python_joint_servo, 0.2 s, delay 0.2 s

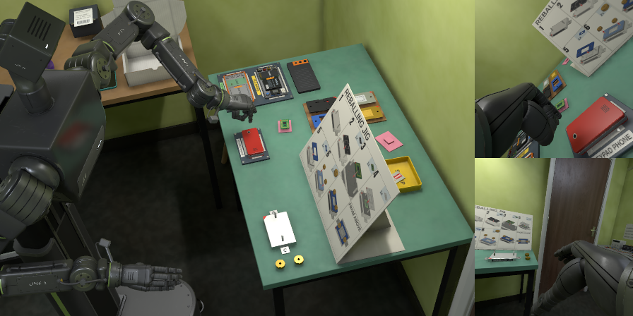R joints -52 18 -7 135 -22 -9 66, 302 -150 112, 52 50 -69, 85 -29 43, 81, tips 13 -10 103, 18 89 104, 3 90 105, -11 90 102, -24 88 86. L joints 17 84 -58 116 0 -49 97, 433 436 95, 19 15 -97, -92 -33 -23, 0, tips 18 -37 68, 15 -40 105, 5 -37 62, -9 -34 56, -19 -33 50. Torso joints 804. Base. Camera 752 -913 1404, -18 66 -73, 98 16 -10
right.servo_j([-0.907, 0.321, -0.119, 2.352, -0.387, -0.158, 1.156])
right.gripper.move(0.081)
right.move_thumb(0.013, -0.010, 0.103)
right.move_index(0.018, 0.089, 0.104)
right.move_middle(0.003, 0.090, 0.105)
right.move_ring(-0.011, 0.090, 0.102)
right.move_little(-0.024, 0.088, 0.086)
left.servo_j([0.297, 1.467, -1.009, 2.023, 0.005, -0.863, 1.695])
left.gripper.move(0.000)
left.move_thumb(0.018, -0.037, 0.068)
left.move_index(0.015, -0.040, 0.105)
left.move_middle(0.005, -0.037, 0.062)
left.move_ring(-0.009, -0.034, 0.056)
left.move_little(-0.019, -0.033, 0.050)
torso.move(0.804)
base.move(0.000, 0.000, 0.000)

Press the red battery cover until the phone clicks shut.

left.servo_j([0.161, 1.636, -1.099, 2.098, -0.550, -1.049, 2.130])
left.move_ring(-0.008, -0.034, 0.056)
